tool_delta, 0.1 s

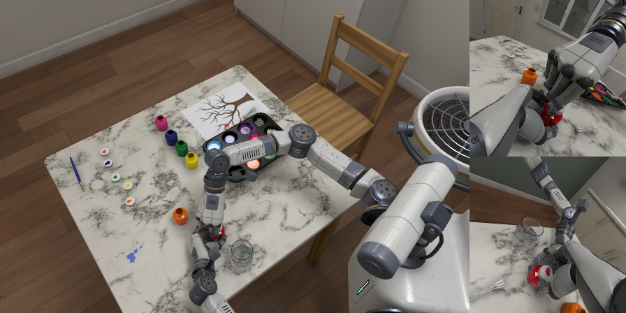R -50 1030 490, 0 100 0, -16 0 -99, 15, tips 15 25 124, 15 67 125, 7 44 66, -10 40 59, -21 40 54. L -54 1071 490, 53 50 68, 79 0 -62, 37, tips 15 -20 124, 24 -72 125, 6 -72 125, -10 -42 56, -22 -42 51. Camera 1834, 0 81 59, 100 0 0

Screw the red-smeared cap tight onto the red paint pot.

R501499503500500546485t502516496i503483495m500500498r500501498l500501499 L499500500500500500485t502469490i498516496m499516495r500500500l500500500
